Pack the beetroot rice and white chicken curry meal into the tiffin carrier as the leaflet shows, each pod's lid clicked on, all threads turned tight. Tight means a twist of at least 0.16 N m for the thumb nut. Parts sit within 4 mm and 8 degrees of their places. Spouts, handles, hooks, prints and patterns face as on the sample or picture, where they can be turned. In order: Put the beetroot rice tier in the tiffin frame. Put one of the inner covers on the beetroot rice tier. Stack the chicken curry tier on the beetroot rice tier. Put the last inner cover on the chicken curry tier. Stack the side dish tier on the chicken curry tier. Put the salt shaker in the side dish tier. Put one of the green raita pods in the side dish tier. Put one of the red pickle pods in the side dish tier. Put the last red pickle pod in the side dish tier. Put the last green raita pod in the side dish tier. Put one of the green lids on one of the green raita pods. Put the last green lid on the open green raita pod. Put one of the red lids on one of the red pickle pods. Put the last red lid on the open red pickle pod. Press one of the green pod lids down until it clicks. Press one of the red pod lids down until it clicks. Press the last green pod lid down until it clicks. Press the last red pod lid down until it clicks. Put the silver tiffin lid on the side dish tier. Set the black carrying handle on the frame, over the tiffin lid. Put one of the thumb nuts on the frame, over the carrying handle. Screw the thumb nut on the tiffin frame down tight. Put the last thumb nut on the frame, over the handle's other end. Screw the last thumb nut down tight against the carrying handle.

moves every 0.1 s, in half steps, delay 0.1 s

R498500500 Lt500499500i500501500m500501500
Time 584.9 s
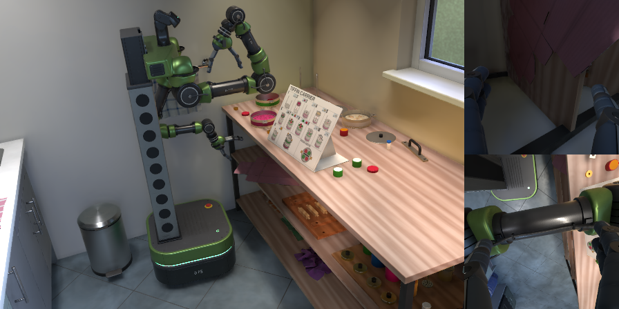C526 R489631752500600500597500523126t500425646i512574647m488574647e532656765 L488789859582554520448584488126t500575645i512426647m488426647e369731830

R495494495499502506500 L492504499499500504500t500491500i500509500m500509500
R491486491498502516500 L484510498496498510500t500488500i500512500m500512500
R481472481497506534500 L470518495494494515500t500489500i500511500m500511500
R468458473498510554500 L460526496492490523500t500489500i500511500m500511500
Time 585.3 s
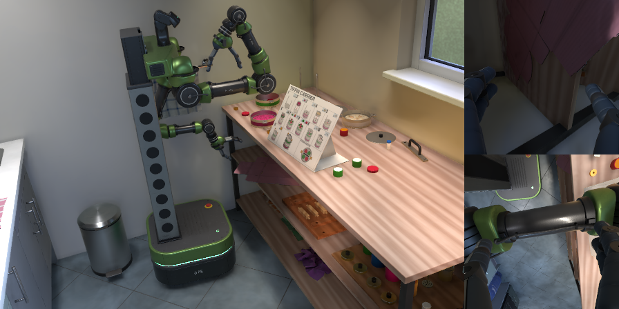C526 R488629751494600499597506522126t500425646i512574647m488574647e532657763 L486791859580557520445582486112t500565646i512436647m488436647e369731830

R461444468503514571500 L450528498490486527500t500489500i500511500m500511500
R458432469510516580500 L447528502489480529500t500489500i500511500m500511500
R464422474517518584500 L446524506490474527500t500489500i500511500m500511500
R473416480525520585500 L450520508490472525500t500489500i500511500m500511500
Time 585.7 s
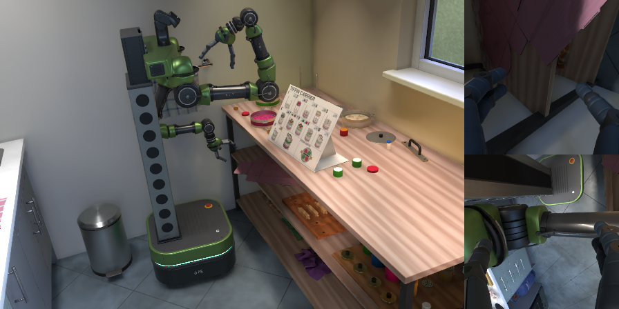C526 R481619746453588504587546515126t500425646i512574647m488574647e535662750 L478796859568570523434571475087t500552646i512449647m488449647e369731830

R486410486532522582500 L452516511493468521500t500489500i500511500m500511500
R502406488536524580500 L455512513495466519500t500489500i500511500m500511500
R518402489539528577500 L457510514495464517500t500489500i500512500m500512500
R534402489541532575500 L459508516498462516500t500488500i500512500m500512500
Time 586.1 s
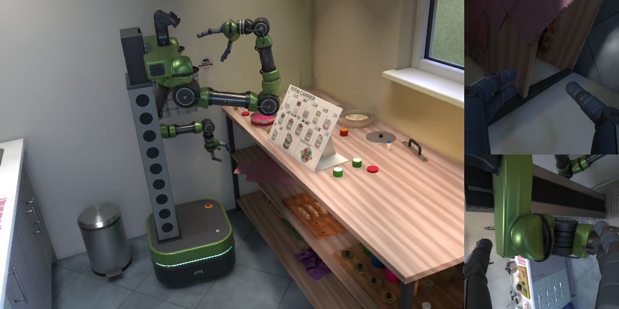C526 R478602743419552527557580518126t500425646i512574647m488574647e535672734 L469799861552579531432561459060t500539646i512462647m488462647e369731830

R551406486544536572500 L461506518498458514500t500488500i500512500m500512500
R564412480544538570500 L463504518500456512500t500487500i500513500m500513500
R579418472546540568500 L465500519500454510500t500493500i500505500m500505500
R592426466546542566500 L467498519503454509500t500495499i500504499m500504499
